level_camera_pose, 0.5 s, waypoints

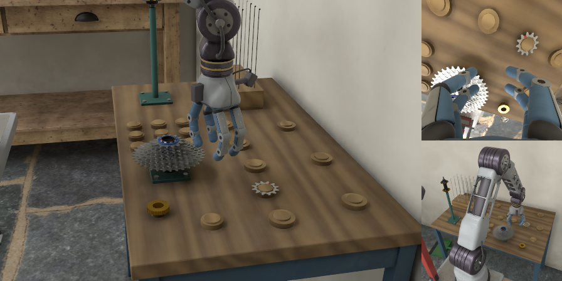R 16 433 908, 0 100 2, 57 2 -82, 50, tips 18 -33 146, 18 33 147, -18 33 146, -18 -33 146. Base. Camera 519, 1 42 91, 100 -1 0
R504608477500600502557502418050t500500500i500500500m500500500r500500500 B500500500

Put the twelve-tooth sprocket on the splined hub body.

R527618468500600500462500407050i500501500
